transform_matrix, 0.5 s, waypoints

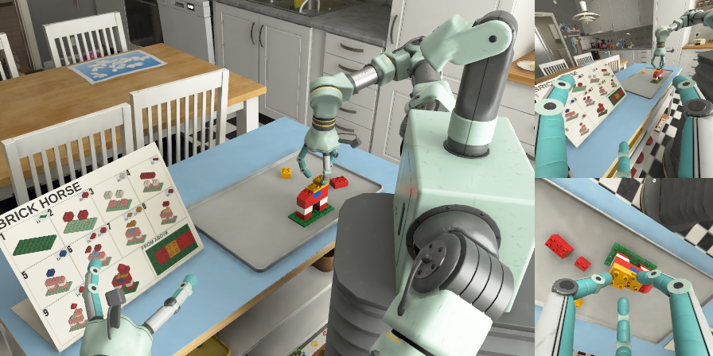R 274 -445 946, 0 0 -100, 59 81 0, 41, tips 0 -27 145, 26 14 146, -26 14 146. L 486 232 1116, 11 -98 -14, -91 -16 38, 142, tips 0 82 147, 71 -41 147, -71 -41 147. Base. Camera 203 729 1676, 15 -83 -54, -98 -19 1
right matrix: -0.809 0.588 0.004 0.274 0.588 0.809 -0.003 -0.445 -0.004 0.000 -1.000 0.946; gripper: 0.041; thumb: 0.000 -0.027 0.145; index: 0.026 0.014 0.146; middle: -0.026 0.014 0.146
left matrix: 0.400 -0.909 0.114 0.486 -0.082 -0.159 -0.984 0.232 0.913 0.384 -0.138 1.116; gripper: 0.142; thumb: 0.000 0.082 0.147; index: 0.071 -0.041 0.147; middle: -0.071 -0.041 0.147
base: 0.000 0.000 0.000

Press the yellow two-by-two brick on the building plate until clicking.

right matrix: -0.815 0.580 0.007 0.287 0.580 0.815 0.010 -0.428 0.000 0.012 -1.000 0.936; gripper: 0.046; thumb: 0.000 -0.031 0.146; index: 0.027 0.015 0.146
left matrix: 0.399 -0.910 0.114 0.486 -0.082 -0.159 -0.984 0.232 0.913 0.383 -0.138 1.116
